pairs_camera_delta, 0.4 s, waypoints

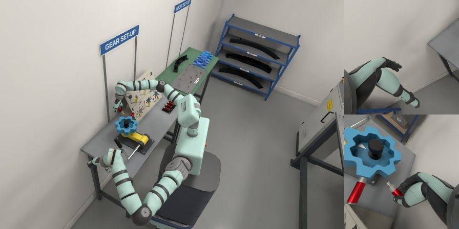R -392 -33 1599, 13 50 85, -68 67 -30, 13, tips 13 29 104, 17 54 105, 3 54 105. L -394 291 1140, -15 70 69, 96 28 -8, 81, tips 13 10 103, 18 -89 104, 3 -89 105. Base. Camera 1301, 15 -70 -69

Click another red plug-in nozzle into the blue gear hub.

R: position x=-24 y=+28 z=+3 rotation rx=-2.1 ry=+5.2 rz=+7.6 grip=-13 thumb thumb_x=-1 thumb_y=+22 thumb_z=-9 index index_x=+0 index_y=-13 index_z=-4 middle middle_x=+1 middle_y=-10 middle_z=-4 | L: position x=+1 y=+0 z=+0 rotation rx=+0.1 ry=+0.0 rz=+0.0 | base forward=+0 left=+0 turn_left=+0.0
